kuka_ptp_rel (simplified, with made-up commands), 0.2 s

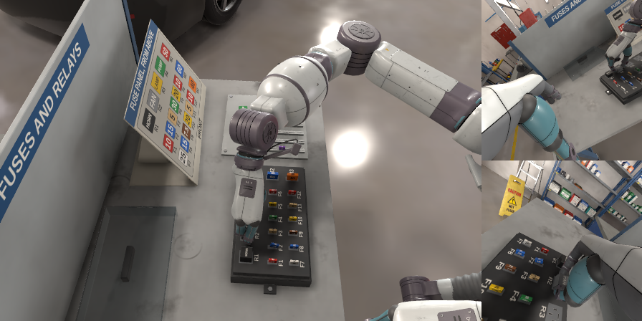R joints 132 47 -91 103 113 -57 -29, 726 -61 65, 1 4 -100, 16 99 4, 9, tips 20 38 152, 23 79 154, 9 55 79. L joints 151 70 -67 136 -85 101 -114, 499 248 289, 0 0 -100, -100 0 0, 119, tips 22 14 152, 30 -130 154, 6 -130 154. Torso joints 281. Camera 740 411 905, 1 -63 -77, -100 -4 1

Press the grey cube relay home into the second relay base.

R: PTP_REL {A1 0.34, A2 0.03, A3 0.30, A4 0.13, A5 0.14, A6 -0.39, A7 0.31}
R: GRIP(0.0)
R: SET_thumb({thumb_x -2.3, thumb_y -17.8, thumb_z 6.5})
R: SET_index({index_x -2.8, index_y 18.1, index_z 7.5})
L: PTP_REL {A1 0.07, A2 0.03, A3 0.06, A4 0.06, A5 0.09, A6 0.04, A7 0.04}
